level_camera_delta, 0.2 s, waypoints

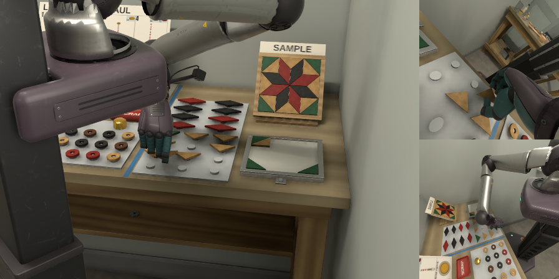R -104 582 1023, 0 100 3, 8 3 -100, 16, tips 17 24 106, 17 68 108, 6 43 69, -10 41 62, -21 40 56. Base. Camera 608, 0 46 89, 100 0 0

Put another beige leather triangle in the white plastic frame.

R540500503500459500497t500501499i500497499m500500500r500500500l500500500 B500500500
